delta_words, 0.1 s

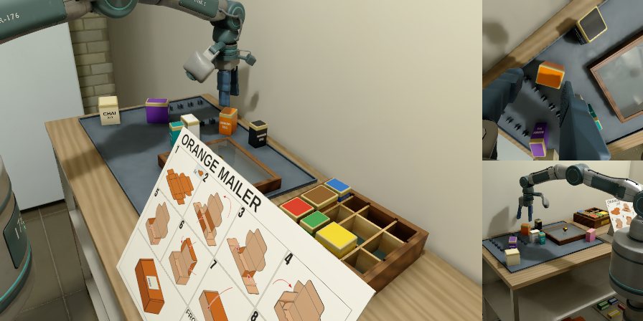R -30 447 1090, 0 100 -1, -33 -1 -94, 65. Base. Camera 565, 2 51 86, 100 -4 0

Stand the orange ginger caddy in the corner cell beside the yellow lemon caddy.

R down 3 away 1 tipaway 0 B500500500
